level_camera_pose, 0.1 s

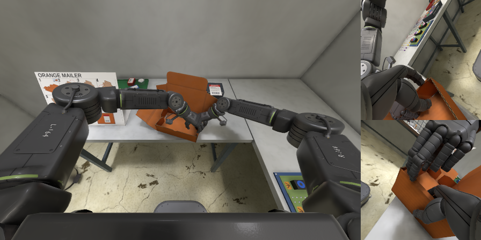R 111 572 393, -2 100 -7, -99 -1 14, 2, tips 17 34 104, 22 50 105, 2 47 102, -11 46 102, -23 57 92. L 65 508 340, 4 99 11, -95 0 33, 39, tips 13 -15 104, 20 -64 105, 7 -69 110, -8 -34 55, -18 -33 50. Base. Head 0 52. Camera 1448, 0 79 62, 100 0 0
R528643348498600493401499514002t500500500i500500500m500500500r500500500l500500500 L516627335504599511405500533039t500500500i500500500m500500500r500500500l500500500 B500500500 E500500

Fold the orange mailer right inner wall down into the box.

R528643348498600493401499514000t500529484i495484494m502487491r500498499 L516628335504599512405500533036m499505496
